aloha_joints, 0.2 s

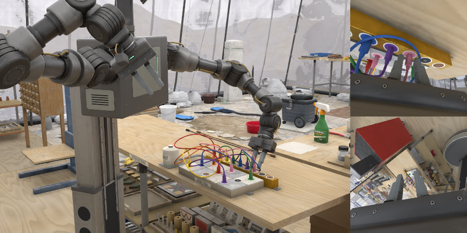R joints 146 85 -97 138 -79 35 34, 358 -361 506, 37 47 -80, -70 -42 -57, 24. L joints 67 54 -102 78 -54 27 8, 452 365 66, -16 -54 -83, 96 -27 -1, 24. Torso joints 916. Base. Camera 882 -1325 659, -42 88 -21, 90 43 -2
[1.177, 0.944, -1.775, 1.355, -0.936, 0.476, 0.144, 0.22, 2.551, 1.488, -1.689, 2.407, -1.379, 0.619, 0.587, 0.22, 0.916, 0.000, 0.000, 0.000]

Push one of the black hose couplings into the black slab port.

[1.274, 1.003, -1.771, 1.384, -1.036, 0.518, 0.121, 0.22, 2.553, 1.489, -1.687, 2.409, -1.380, 0.620, 0.589, 0.22, 0.916, 0.000, 0.000, 0.000]
